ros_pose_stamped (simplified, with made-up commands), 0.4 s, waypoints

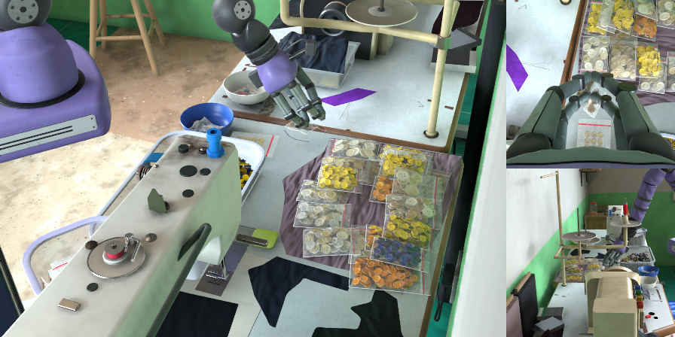R 518 -209 833, 46 -29 -84, -54 -84 0, 0, tips 18 -5 148, 18 7 149, -18 7 148, -18 -10 148. Camera 4 -1165 1532, 30 74 -60, 91 -41 -5
pose: {position: {x: 0.5180, y: -0.2091, z: 0.8332}, orientation: {x: 0.920, y: -0.269, z: 0.273, w: 0.079}}
gripper: {position: 0.0000}
thumb: {thumb_x: 0.0184, thumb_y: -0.0045, thumb_z: 0.1482}
index: {index_x: 0.0184, index_y: 0.0067, index_z: 0.1486}
middle: {middle_x: -0.0184, middle_y: 0.0069, middle_z: 0.1476}
ring: {ring_x: -0.0184, ring_y: -0.0095, ring_z: 0.1483}

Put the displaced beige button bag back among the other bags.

pose: {position: {x: 0.5109, y: -0.2156, z: 0.8585}, orientation: {x: 0.927, y: -0.243, z: 0.275, w: 0.072}}
thumb: {thumb_x: 0.0184, thumb_y: 0.0043, thumb_z: 0.1443}
index: {index_x: 0.0184, index_y: -0.0057, index_z: 0.1431}
middle: {middle_x: -0.0184, middle_y: -0.0026, middle_z: 0.1434}
ring: {ring_x: -0.0184, ring_y: 0.0024, ring_z: 0.1435}
